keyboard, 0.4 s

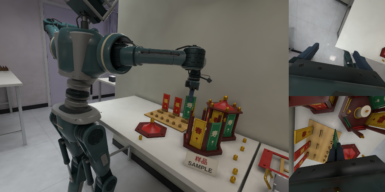R 305 246 885, 0 100 0, -13 0 -99, 3. L -419 83 1323, 1 100 0, 81 -1 -58, 110. Base. Camera 463, 2 27 96, 100 -9 0

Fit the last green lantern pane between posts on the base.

R> d25 f20 s41 q20 x3
